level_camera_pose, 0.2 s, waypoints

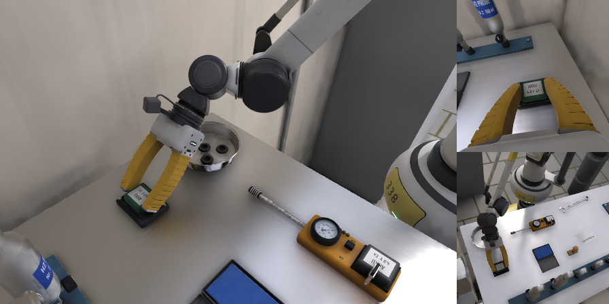R -161 460 369, -51 67 -55, -73 0 68, 49. Camera 492, 1 68 74, 100 -2 0
R460615342449567445427500568049

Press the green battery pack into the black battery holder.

R460615342450567445427500568040
